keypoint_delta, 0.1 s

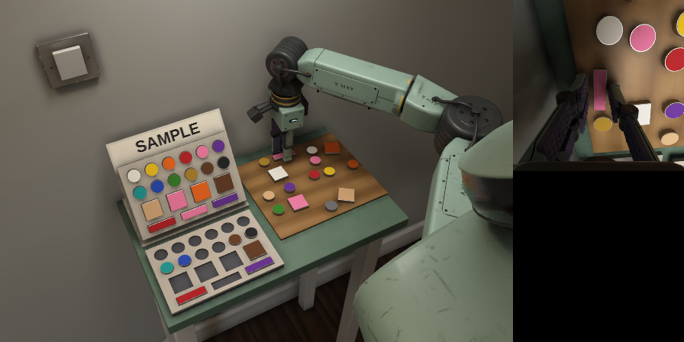R 52 804 851, 0 100 0, 34 0 -94, 24. Base. Camera 833, -1 72 70, 100 1 0

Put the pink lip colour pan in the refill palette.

R500500500505499487495499513
